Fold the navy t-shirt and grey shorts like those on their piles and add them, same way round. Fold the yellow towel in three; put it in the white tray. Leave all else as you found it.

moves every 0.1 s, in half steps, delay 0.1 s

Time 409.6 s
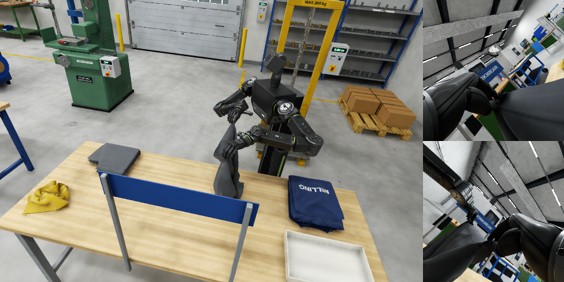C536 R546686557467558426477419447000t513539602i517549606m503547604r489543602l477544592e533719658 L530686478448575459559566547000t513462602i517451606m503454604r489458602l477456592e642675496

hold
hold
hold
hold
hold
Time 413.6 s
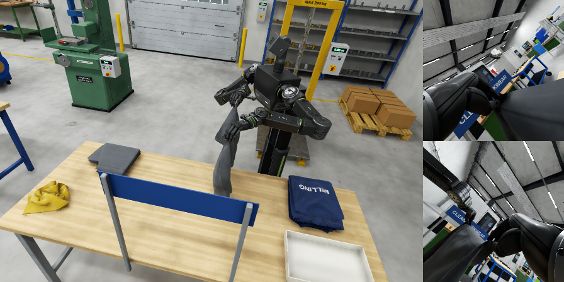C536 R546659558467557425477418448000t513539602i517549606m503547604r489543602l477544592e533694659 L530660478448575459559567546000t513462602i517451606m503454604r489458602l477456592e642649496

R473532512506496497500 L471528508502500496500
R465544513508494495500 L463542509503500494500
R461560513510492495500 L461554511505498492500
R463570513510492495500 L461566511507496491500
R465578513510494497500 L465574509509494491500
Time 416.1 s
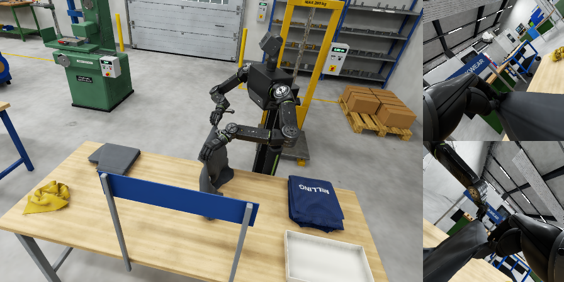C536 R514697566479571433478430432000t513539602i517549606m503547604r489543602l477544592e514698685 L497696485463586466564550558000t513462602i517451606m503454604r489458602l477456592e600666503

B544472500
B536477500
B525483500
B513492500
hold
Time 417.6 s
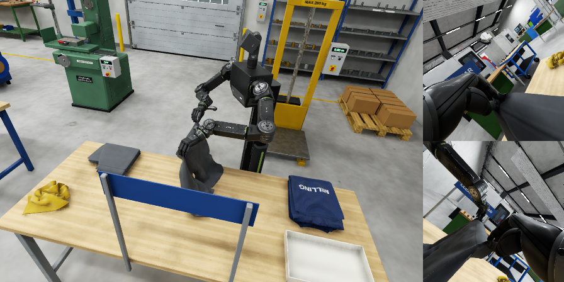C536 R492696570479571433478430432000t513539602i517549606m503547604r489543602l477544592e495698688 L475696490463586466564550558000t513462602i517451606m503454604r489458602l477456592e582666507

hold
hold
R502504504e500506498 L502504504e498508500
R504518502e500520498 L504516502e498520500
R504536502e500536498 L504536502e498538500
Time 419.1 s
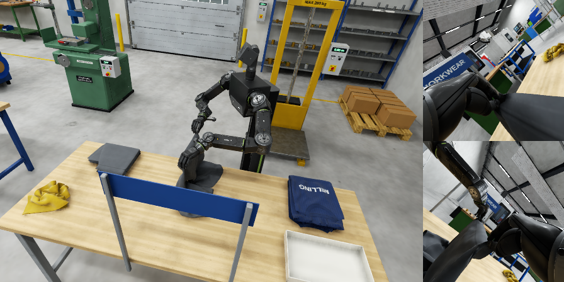C536 R492719570479571433478430432000t513539602i517549606m503547604r489543602l477544592e496721689 L475719490463586466564550558000t513462602i517451606m503454604r489458602l477456592e582688507

hold
hold
hold
hold
hold
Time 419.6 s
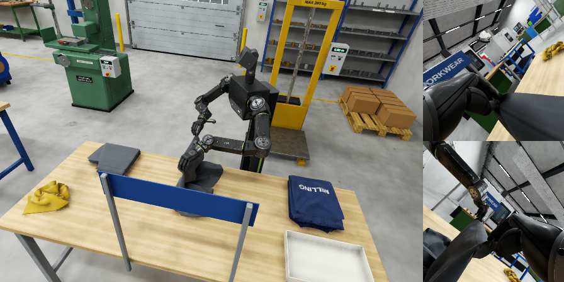C536 R492721570479571433478430432000t513539602i517549606m503547604r489543602l477544592e495723688 L475721490463586466564550558000t513462602i517451606m503454604r489458602l477456592e582691507

hold
hold
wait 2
B504497500
B514491500
R498500504 B527483500
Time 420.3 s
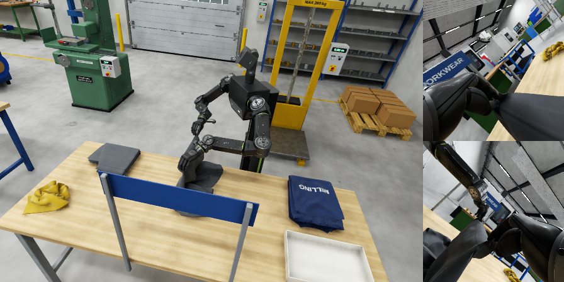C536 R491721570478571433478430432000t513539602i517549606m503547604r489543602l477544592e493723689 L474721490462586466564550558000t513462602i517451606m503454604r489458602l477456592e580691508

B538476500
B546471501
B550469501
B549469501
B544472500
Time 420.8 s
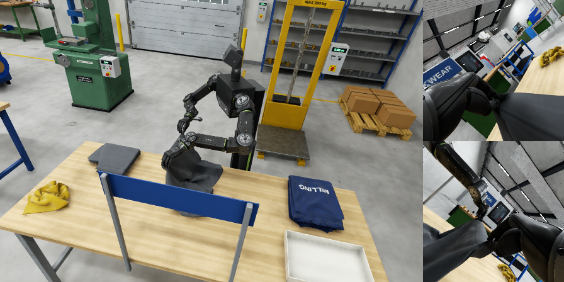C536 R462722576479571433478430432000t513539602i517549606m503547604r489543602l477544592e466723694 L446722496463587466564550558000t513462602i517451606m503454604r489458602l477456592e553691513

B536477500
B525484500
B512492500
hold
hold
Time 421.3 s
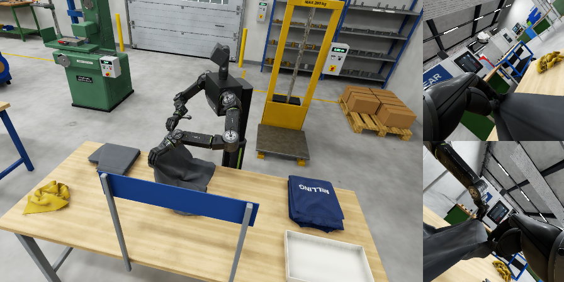C536 R450722579479571433478430432000t513539602i517549606m503547604r489543602l477544592e454723697 L433721499463587466564550558000t513462602i517451606m503454604r489458602l477456592e541691516

hold
hold
hold
hold
hold
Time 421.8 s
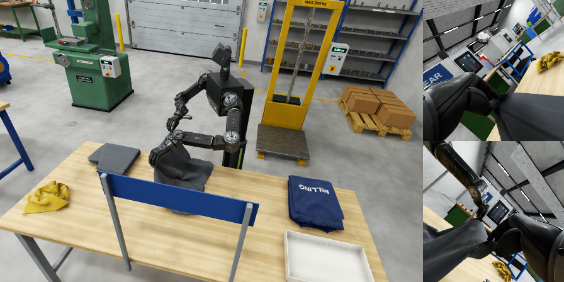C536 R450722578479571433478430432000t513539602i517549606m503547604r489543602l477544592e454723697 L434721498463587466564550558000t513462602i517451606m503454604r489458602l477456592e541691516

hold
hold
hold
hold
hold
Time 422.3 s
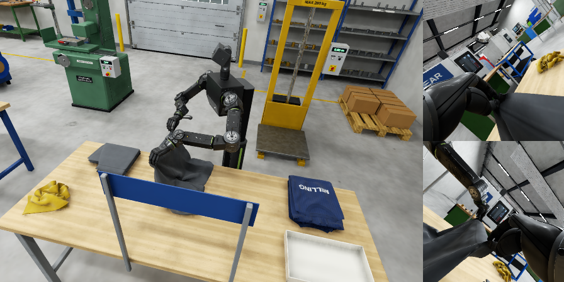C536 R451722578479571433478430432000t513539602i517549606m503547604r489543602l477544592e454723697 L434721498463587466564550558000t513462602i517451606m503454604r489458602l477456592e541691516

R500510504 L500508504502498498500
R500522504502498500500 L500522502504498496500
R498542504504498498500 L496540502507496493500
R493556505506496499500 L492556503511496489500
R492572505508496499500 L490570503513494485500
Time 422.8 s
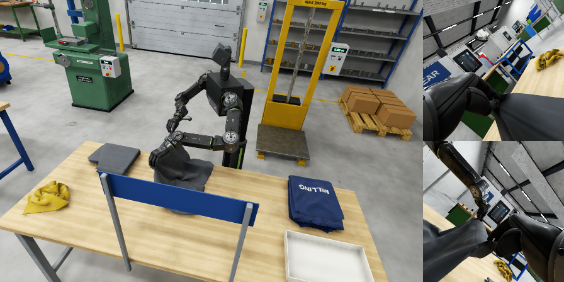C536 R450727578480572434479431431000t513539602i517549606m503547604r489543602l477544592e455724698 L434727498466589468565546561000t513462602i517451606m503454604r489458602l477456592e539693517

R490582505508494499500 L488580503516492483500
R488588505508494497500 L488586503516492483500
R488590505510494497500 L488588503518492483500
R490590505510494497500 L488590503518492483500
R490590505510494499500 L488590503518492483500e452526522
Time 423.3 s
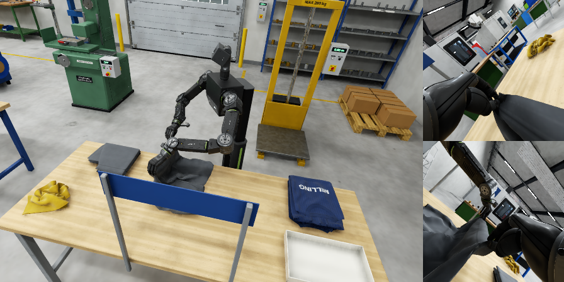C536 R448744579484577438480436426000t513539602i517549606m503547604r489543602l477544592e457726699 L431744498478595478566531568000t513462602i517451606m503454604r489458602l477456592e532699520

R490590505510494499500 L488590503518492483500
R488590505510494499500 L488588503518492483500
R489586507508494497500 L488582503518492483500
R490578505508496497500 L490576503517492485500
R492564505506496499500 L492562503513494487500
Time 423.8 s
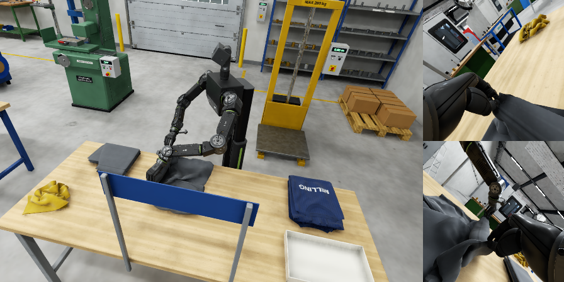C536 R446761579487580442483441422000t513539602i517549606m503547604r489543602l477544592e459728697 L429761499490599489565515575000t513462602i517451606m503454604r489458602l477456592e523704525

R496548504506498499500 L494548503509496491500
R498530504 L496528504507498495500
hold
hold
hold
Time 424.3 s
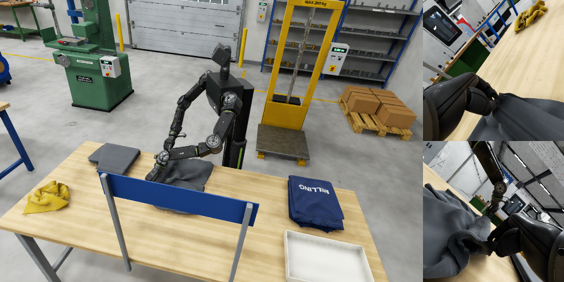C536 R445768580488582444483443420000t513539602i517549606m503547604r489543602l477544592e460728696 L428768499494600493564509577000t513462602i517451606m503454604r489458602l477456592e519706528

L502498502
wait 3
L502498502
R500498500
hold
hold
R502498502
hold
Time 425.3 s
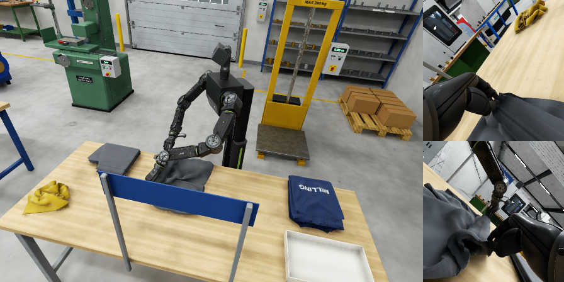C536 R445768579488582444483443420000t513539602i517549606m503547604r489543602l477544592e460728695 L428768499494600493564509577000t513462602i517451606m503454604r489458602l477456592e519706528

L502498502
hold
B501499500
B508495500
L500498502 B520488500
B532480500
B538476500
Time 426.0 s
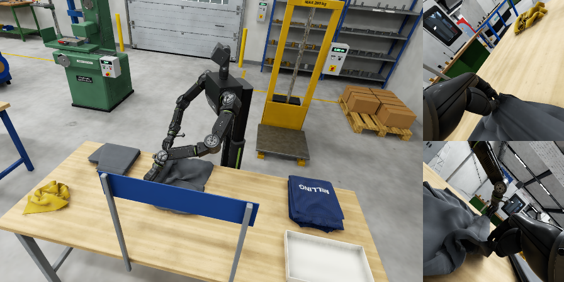C536 R438767581488582444483443420000t513539602i517549606m503547604r489543602l477544592e451728697 L421768500494600494564509577000t513462602i517451606m503454604r489458602l477456592e510706530

B536477501
B526484500
B512492500
hold
hold
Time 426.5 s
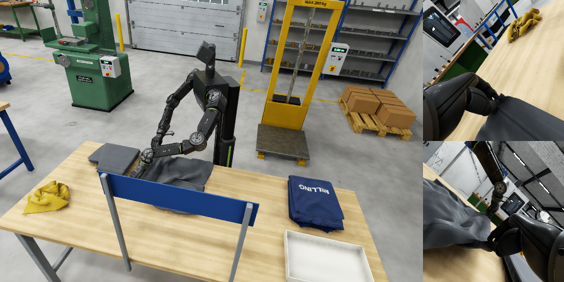C536 R423768584489582444483443420000t513539602i517549606m503547604r489543602l477544592e439729700 L407768503494600493564509577000t513462602i517451606m503454604r489458602l477456592e499706532

hold
hold
hold
hold
hold
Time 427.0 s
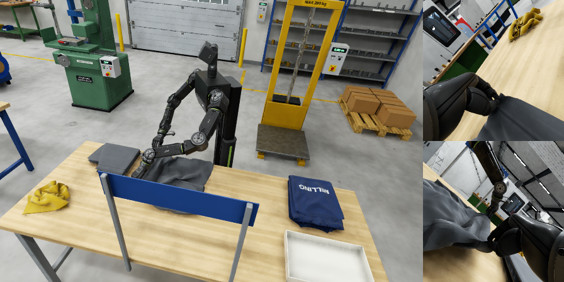C536 R423768584489582444483443420000t513539602i517549606m503547604r489543602l477544592e439728700 L407768503495600493564509577000t513462602i517451606m503454604r489458602l477456592e498706532

hold
R502500502 L502498502
R498508502 L498508504
R496518504502500500500 L496518504502498498500
R495532506504500500500 L496532504504496496500
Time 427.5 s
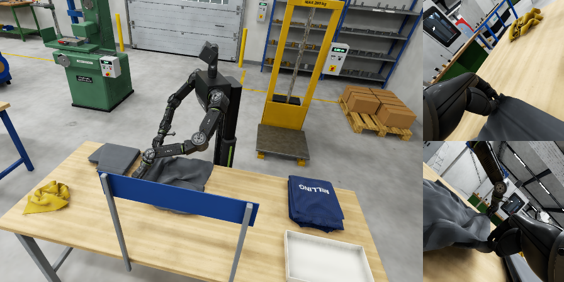C536 R424769584489582444483443420000t513539602i517549606m503547604r489543602l477544592e439729699 L407769503494600494564508577000t513462602i517451606m503454604r489458602l477456592e497707533

R495542506 L496542504507494495500
R495550506506500501500 L494550503507494493500
R493552505506500499500 L494552503509494493500
R495546506 L494546503507494495500
R495538506504500498500 L496536504504496496500
